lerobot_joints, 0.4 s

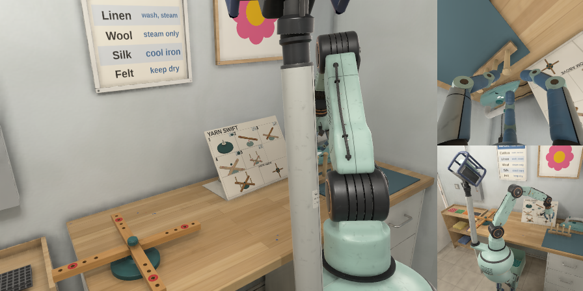R joints 42 24 91 7 45 -65, 431 -388 193, 20 -17 -97, 93 34 13, 40, tips 0 -28 147, 24 14 146, -25 14 147. Torso joints 284. Base. Camera -417 596 618, 81 -49 -31, -53 -85 -4
{"j1.pos": 42.2, "j2.pos": 23.6, "j3.pos": 91.5, "j4.pos": 7.3, "j5.pos": 44.7, "j6.pos": -64.8, "grip.pos": 28, "thumb_x.pos": 0.0, "thumb_y.pos": -27.9, "thumb_z.pos": 146.8, "index_x.pos": 24.2, "index_y.pos": 14.0, "index_z.pos": 146.4, "middle_x.pos": -24.8, "middle_y.pos": 13.9, "middle_z.pos": 146.6, "t1.pos": 284.0, "forward.pos": 0.0, "left.pos": 0.0, "turn_left.pos": 0.0}

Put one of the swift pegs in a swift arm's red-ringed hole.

{"j1.pos": 42.5, "j2.pos": 27.8, "j3.pos": 87.4, "j4.pos": 7.6, "j5.pos": 44.6, "j6.pos": -65.5, "grip.pos": 28, "thumb_x.pos": 0.0, "thumb_y.pos": -28.0, "thumb_z.pos": 146.9, "index_x.pos": 24.3, "index_y.pos": 14.0, "index_z.pos": 147.1, "middle_x.pos": -24.7, "middle_y.pos": 14.7, "middle_z.pos": 146.7, "t1.pos": 284.0, "forward.pos": 0.0, "left.pos": 0.0, "turn_left.pos": 0.0}
